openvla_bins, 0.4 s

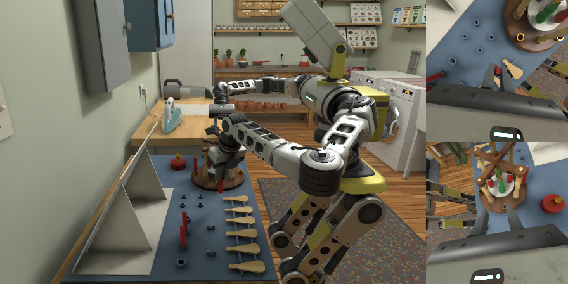R 39 -49 1257, 1 91 -41, -100 1 -1, 39. L 25 113 953, -18 78 60, 85 -19 49, 13. Base. Camera 562, 0 -94 -35

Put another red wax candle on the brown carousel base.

128 128 128 128 128 128 90 126 108 191 128 168 143 1 128 128 128
